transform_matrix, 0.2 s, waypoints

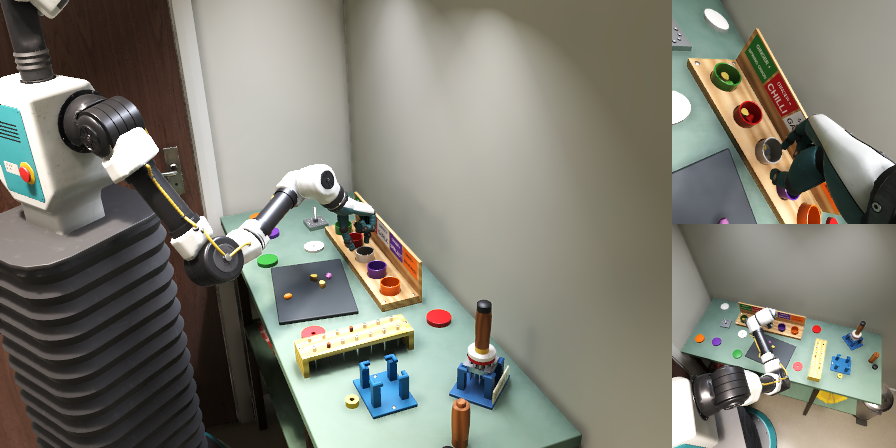R 472 -431 78, -4 -18 -98, 98 -22 0, 20, tips 15 23 124, 15 71 125, 7 44 69, -10 41 61, -21 39 57. Base. Camera -712 -1261 873, 71 54 -46, 58 -81 -6
matrix: 0.213 0.976 -0.042 0.472 0.960 -0.217 -0.175 -0.431 -0.180 -0.003 -0.984 0.078; gripper: 0.020; thumb: 0.015 0.023 0.124; index: 0.015 0.071 0.125; middle: 0.007 0.044 0.069; ring: -0.010 0.041 0.061; little: -0.021 0.039 0.057
base: 0.000 0.000 0.000

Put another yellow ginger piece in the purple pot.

matrix: 0.137 0.990 -0.022 0.425 0.984 -0.139 -0.108 -0.410 -0.110 -0.007 -0.994 0.077; index: 0.014 0.072 0.125; middle: 0.007 0.044 0.071; ring: -0.010 0.040 0.066; little: -0.021 0.039 0.059
base: 0.000 0.000 0.001
